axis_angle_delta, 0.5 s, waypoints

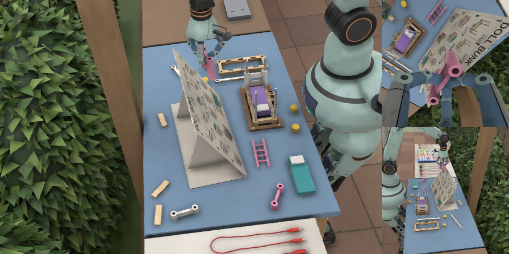R 436 51 360, 1 0 -100, 97 23 1, 5, tips 0 -14 132, 7 6 131, -5 6 131. Base. Camera 490 1123 1164, 1 -70 -71, -99 8 -10

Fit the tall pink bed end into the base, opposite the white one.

position: 0.0 0.1 0.1; rotation: -0.06 -0.02 1.00 0.4; gripper: 0.0; thumb: 0.0 0.9 -0.6; index: -0.9 -0.7 -0.7; middle: 0.9 -0.9 -0.9
base: -3.5 0.9 0.1
